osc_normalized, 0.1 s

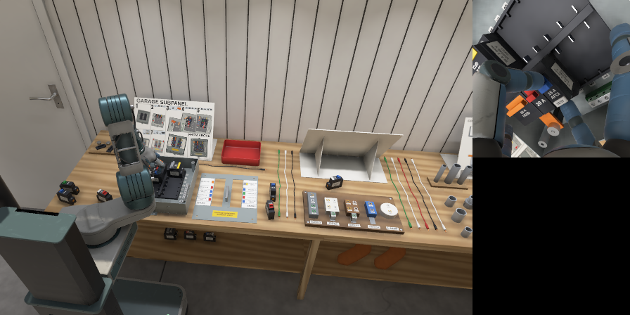R 457 -64 879, 21 -18 -96, -3 98 -19, 37, tips 0 -25 153, 98 0 156, 0 31 156, -97 0 156. Base. Camera -621 -588 1939, 76 9 -65, 13 -99 1

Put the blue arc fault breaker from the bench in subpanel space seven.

[-0.007, 0.013, 0.059, 0.000, 0.000, 0.000, 0.52, 0.000, 0.000, 0.000, 0.000, 0.000, 0.000, 0.000, 0.000, 0.000, 0.000, 0.000, 0.000, 0.000, 0.000, 0.000]
